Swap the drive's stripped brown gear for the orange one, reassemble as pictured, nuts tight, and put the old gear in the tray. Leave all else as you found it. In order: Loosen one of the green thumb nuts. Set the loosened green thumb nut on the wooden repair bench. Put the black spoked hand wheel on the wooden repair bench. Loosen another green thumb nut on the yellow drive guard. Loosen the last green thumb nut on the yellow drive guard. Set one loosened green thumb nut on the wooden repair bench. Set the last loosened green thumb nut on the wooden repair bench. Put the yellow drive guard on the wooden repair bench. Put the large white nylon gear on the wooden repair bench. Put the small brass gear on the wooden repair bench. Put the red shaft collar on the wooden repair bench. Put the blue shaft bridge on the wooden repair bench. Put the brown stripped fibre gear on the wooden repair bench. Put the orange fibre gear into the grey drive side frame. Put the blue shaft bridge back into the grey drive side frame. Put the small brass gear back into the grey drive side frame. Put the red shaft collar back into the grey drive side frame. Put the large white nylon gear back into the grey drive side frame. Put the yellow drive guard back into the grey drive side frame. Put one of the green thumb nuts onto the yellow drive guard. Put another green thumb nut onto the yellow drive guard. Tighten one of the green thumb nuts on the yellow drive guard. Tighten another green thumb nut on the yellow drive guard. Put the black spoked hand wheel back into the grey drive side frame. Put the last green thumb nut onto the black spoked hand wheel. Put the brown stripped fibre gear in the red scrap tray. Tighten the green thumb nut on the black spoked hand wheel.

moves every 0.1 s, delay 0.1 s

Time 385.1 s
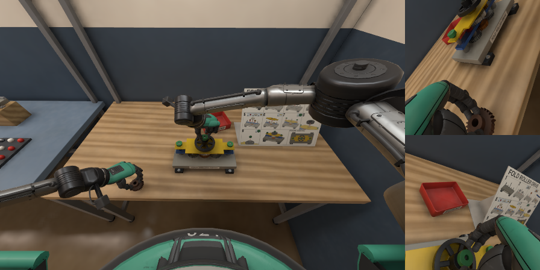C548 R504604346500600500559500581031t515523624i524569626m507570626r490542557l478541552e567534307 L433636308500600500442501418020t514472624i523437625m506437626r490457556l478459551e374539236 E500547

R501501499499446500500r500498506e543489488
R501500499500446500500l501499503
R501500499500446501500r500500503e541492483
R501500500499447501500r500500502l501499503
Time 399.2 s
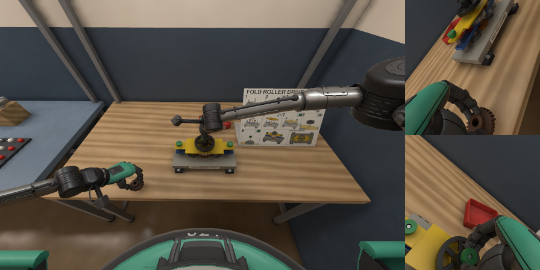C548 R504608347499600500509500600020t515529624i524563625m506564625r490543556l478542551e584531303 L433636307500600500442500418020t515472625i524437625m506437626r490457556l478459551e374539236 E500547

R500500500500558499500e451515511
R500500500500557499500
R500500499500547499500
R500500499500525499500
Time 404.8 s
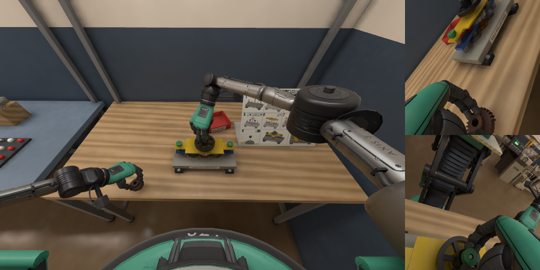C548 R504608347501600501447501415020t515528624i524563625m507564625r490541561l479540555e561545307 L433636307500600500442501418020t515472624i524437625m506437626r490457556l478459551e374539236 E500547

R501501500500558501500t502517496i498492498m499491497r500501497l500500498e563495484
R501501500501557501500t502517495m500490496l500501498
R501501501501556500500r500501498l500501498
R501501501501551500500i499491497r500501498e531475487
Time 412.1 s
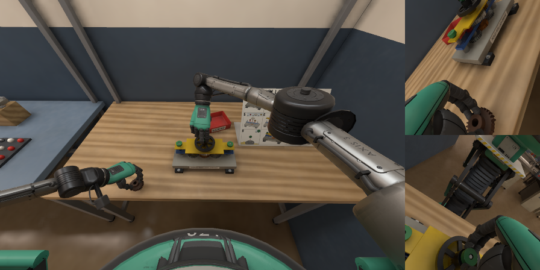C548 R505608346500600500483500401019t515528624i524562625m507563626r491540562l479540556e552546307 L433636308500600500442501418020t515472624i524437625m506437626r490457556l478459551e374539236 E500547

R501501500500550500500t503530488i497485494m499484492r499500497l500500498e558503494
R501501500500550500500t504533486i497484494m498482492l500500498
R501500500500549501500t504533486r500501497l500501498
R501500500501547501500m499482492l500501498e547495486
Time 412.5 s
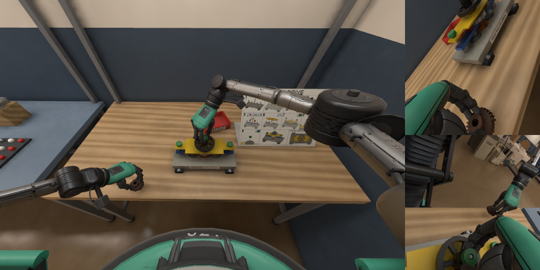C548 R504609347501600500424501435019t515529624i524562625m506563625r490540559l479540553e574546305 L433636308500600500442501418020t515472624i524437625m506437626r490457556l478459551e374539236 E500547

R501500500501544501500
R501501500500541501500
R501501500500540500500r500502499l500501499e525483489
R501501500500538500500
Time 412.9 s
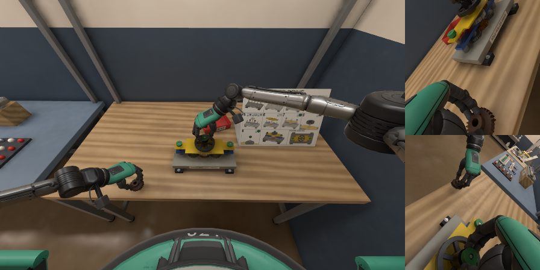C548 R504608347500600500400500494019t515529624i524562625m506563626r490541557l478541551e591543299 L433636308500600500442501418020t515472624i524437625m506437626r490457556l478459551e374539236 E500547

R501501500500536500500
R502500500500534500500
R502500500501532500500
R502501500500530499500e498488501
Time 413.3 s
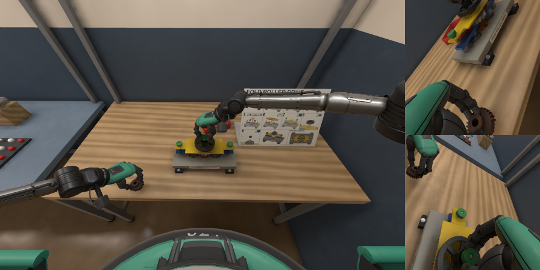C548 R504608346500600500410500545019t513529624i524562625m507564626r490543556l478542551e596535297 L433636308500600500442501418020t515472624i524437625m506437626r490457556l478459551e374539236 E500547

R502501500500530499500
R502501501500529499500t510532487m498479491
R502500502501528499500
R503500502501526499500t512532486m498478489
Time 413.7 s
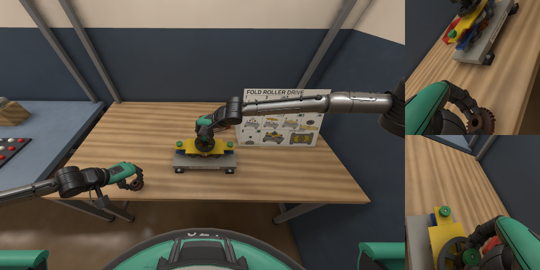C548 R504609346499600499436500577018t510530623i524560625m507566626r490543556l478542551e595533298 L433636308500600500442501418020t515472624i524437625m506437626r490457556l478459551e374539236 E500547

R504500502500525499500e491504505
R504500502500525499500e489502506
R504500502500521499500e488503506
R505500501500513499500t514533486m496477489e494502503
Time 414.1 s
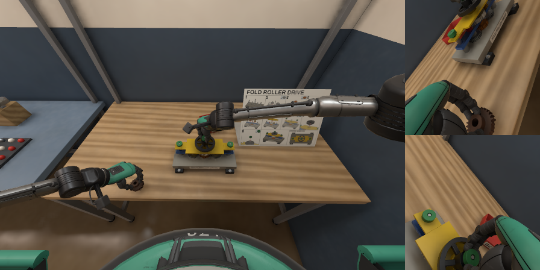C548 R504609346499600500467500594018t510530623i524560625m509566626r490543556l478542551e591536300 L433636308500600500442501418020t515472624i524437625m506437626r490457556l478459551e374539236 E500547

hold
R504500501
hold
Rt510522492i497490496m498485494 L502498502
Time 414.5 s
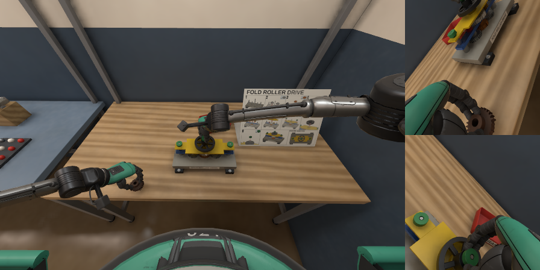C548 R504609346499600500477500597018t510530624i524560625m507565626r490543556l478542551e590536301 L433636308500600500442501418020t515472624i524437625m506437626r490457556l478459551e374539236 E500547

Rt502505499i499498499m500496499 L505493507500499500500
Rt500499500i500501500m500501500 L510489512500498500500
Rt500499500i500501500m501502500 L515485517500497500500
Rt501498500i500502500m500502500 L518483522500497500500
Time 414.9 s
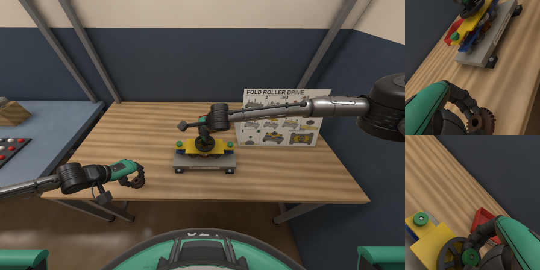C548 R504609346499600500477500597020t510528624i525562625m507566626r490543556l478542551e590536301 L435634310501600500443501418020t515472624i524438625m506437626r490457556l478459551e374539238 E500547

Rt501498500i500502500m500502500 L521480528500496500500
R502498500t502494500i499507500m500505499r500499502l500499501 L524478531500496501500
R501490500t503493500i499510500m500506499r500497503l501497503 L527475534500495501500e508500535
R504482499500499500500i499511499m499505499r500498506l500499504 L529473537500495500500
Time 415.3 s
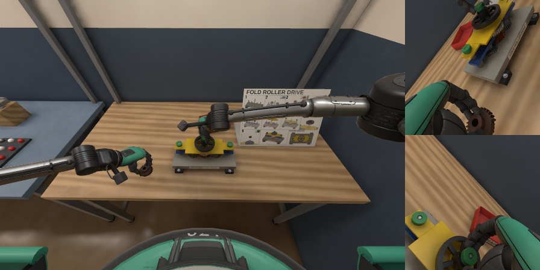C548 R504608346500600500477500597027t511525624i525566625m507569626r490543556l478542551e590536301 L443626321500600500448500415020t515472624i524438625m506437626r490457556l478459551e376538250 E500547

R514479496500496500500t503497501i499505500r500499504l500499503 L530473537500495500500
R526483492500494500500i499500500r500500503l501499506 L530472538501495500500
R539491487500493500500i500498501r500500502e539491474 L531474538501495500500
R548498483499493500500t501501500r500500502e544494466 L532477539500495500500m501507498e524491541
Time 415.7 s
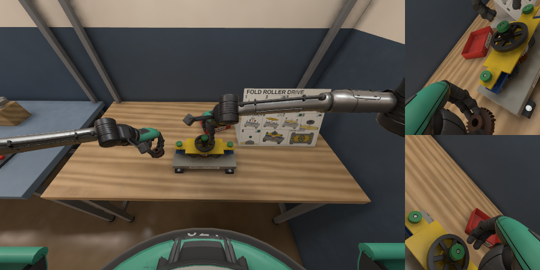C548 R510601345500600500473499596040t514520624i523575625m506574625r490541561l478540555e597532297 L455615337500600500454500411020t514472624i524437625m506437626r490457556l478459551e381537266 E500547

R553501482499492500500r500500502e545498458 L533483541500495500500e529493542
R555501482500492500500r500500502 L533489542501495500500e534495541
R556502482500492500500r500500502 L532494541501495500500t501485496i498509497m499508497
R555501482499492500500r500500502 L531493540501495500500t501483496m499509497
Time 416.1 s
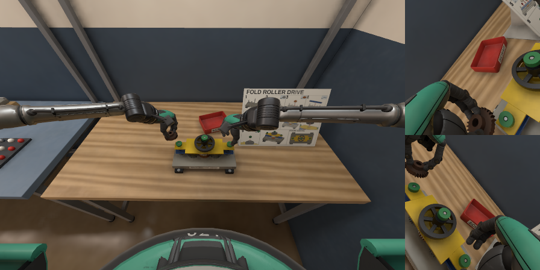C548 R531601338500600501462499593038t515520624i524573626m506574625r490540564l479539559e615531279 L468608354500600499461500408020t514472624i524438625m507437626r490457556l478459551e393534284 E500547

R554501482499492500500 L528494536501495500500t501482495i498510497m499509496
R553501482499492500500 L525495533501496500500
R549501483499493500500 L522496529501497500500
R544501486500494500500 L518496525501497500500t502482495
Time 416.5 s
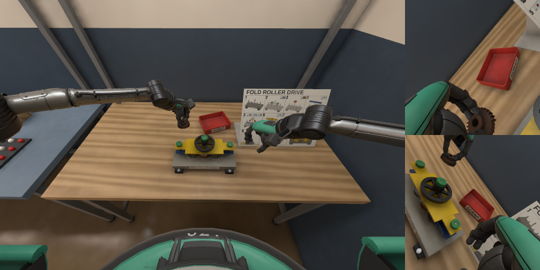C548 R554602330499600500452499588038t515521624i524573626m506574625r490540566l479539559e628534255 L480605370500600500467500406020t514472624i523438625m506437626r490457556l478459551e407535296 E500547

R538501488500494499500 L514497520e521499511
R533500490500495499500 L511498515500498500500t502483495i499509497
R527500491499496500500 L506499508t501484496i499508497m500508497
R520500493499497500500 Lt501487497i499507498m500506498
